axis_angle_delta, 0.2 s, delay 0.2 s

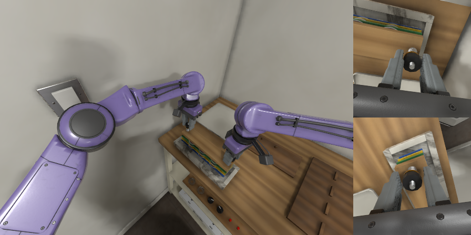R 385 -221 996, 0 0 -100, -47 88 0, 37. L 560 -81 1002, 0 -1 -100, 77 64 0, 29. Base. Head -3 43. Camera 133 -5 1447, 73 -4 -68, -5 -100 0

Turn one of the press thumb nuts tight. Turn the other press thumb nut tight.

right position: 0.0 0.0 0.1; gripper: 3.8
left position: 0.0 0.0 0.2; rotation: -0.03 0.03 -1.00 0.4; gripper: 4.3
base: 0.0 0.0 0.0
